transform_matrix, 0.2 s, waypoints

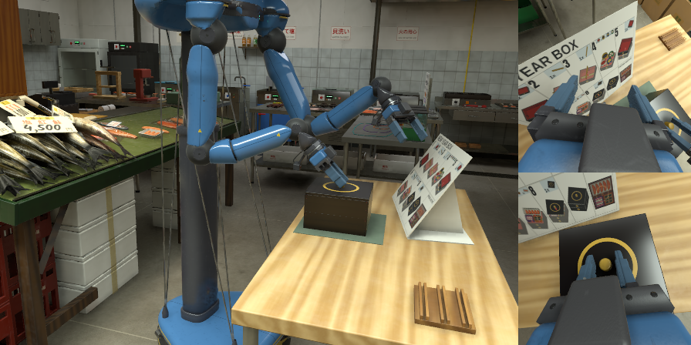R 485 -55 963, 70 13 -70, 18 -98 0, 38. L 659 136 1098, 63 -36 -69, -50 -87 0, 94. Base. Camera 894 -1407 1345, -45 86 -25, 88 47 2
right matrix: 0.692 0.179 0.700 0.485 0.127 -0.984 0.126 -0.055 0.711 0.001 -0.703 0.963; gripper: 0.038
left matrix: 0.599 -0.496 0.629 0.659 -0.343 -0.868 -0.359 0.136 0.724 0.000 -0.690 1.098; gripper: 0.094
base: 0.000 0.000 0.000

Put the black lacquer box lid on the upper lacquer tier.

right matrix: 0.692 0.178 0.699 0.484 0.127 -0.984 0.125 -0.055 0.711 0.002 -0.704 0.966
left matrix: 0.599 -0.496 0.629 0.659 -0.343 -0.868 -0.359 0.135 0.724 -0.001 -0.690 1.098
base: 0.000 0.000 -0.001
